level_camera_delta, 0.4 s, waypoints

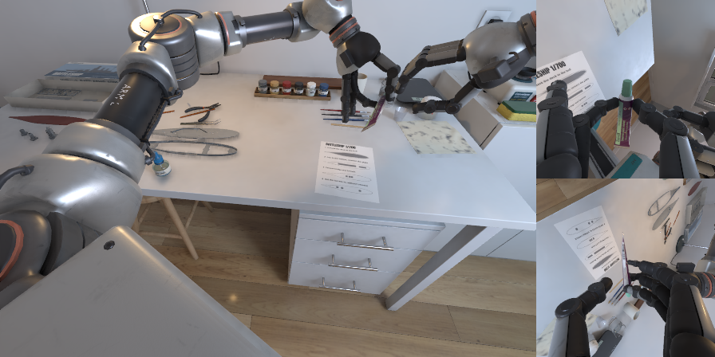R 275 204 423, -55 73 39, -64 -68 37, 38, tips 0 -29 145, 23 27 146, 0 27 146, -23 27 146. L 255 252 500, 58 70 -41, 58 -71 -41, 16, tips 0 18 145, 23 -87 141, 0 -16 146, -23 -87 141. Camera 425, 0 71 70, 100 0 0

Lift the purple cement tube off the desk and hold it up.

R475530517495499493485t500508500i500492500m500492500r500492500 L500500500500500500485t500490496i500500500m500515494r500500500
